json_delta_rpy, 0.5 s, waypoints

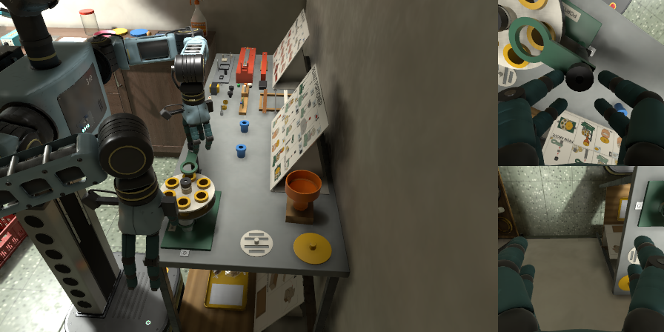R 404 -401 1147, 0 0 -100, 0 100 0, 112, tips 19 -66 131, 19 66 131, -19 66 131, -19 -66 131. L 398 23 1067, 0 -1 -100, -48 88 -1, 36, tips 18 26 131, 19 -26 131, -19 -24 131, -19 24 131. Base. Camera 588 -749 1631, -5 77 -64, 100 6 0

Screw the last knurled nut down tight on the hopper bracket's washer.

{"right": {"position": {"x": -0.1, "y": 0.1, "z": 0.3}, "thumb": {"thumb_x": 0.0, "thumb_y": 0.1, "thumb_z": 0.0}, "index": {"index_x": 0.0, "index_y": -0.1, "index_z": 0.1}, "middle": {"middle_x": 0.0, "middle_y": -0.1, "middle_z": 0.1}, "ring": {"ring_x": 0.0, "ring_y": 0.1, "ring_z": 0.0}}, "left": {"position": {"x": -17.7, "y": 8.5, "z": 1.1}, "rotation": {"roll": 0.1, "pitch": -0.1, "yaw": 65.8}, "thumb": {"thumb_x": 0.0, "thumb_y": -0.1, "thumb_z": 0.0}, "index": {"index_x": 0.0, "index_y": 0.3, "index_z": 0.1}, "middle": {"middle_x": 0.0, "middle_y": -0.7, "middle_z": 0.1}, "ring": {"ring_x": 0.0, "ring_y": 1.2, "ring_z": 0.0}}}
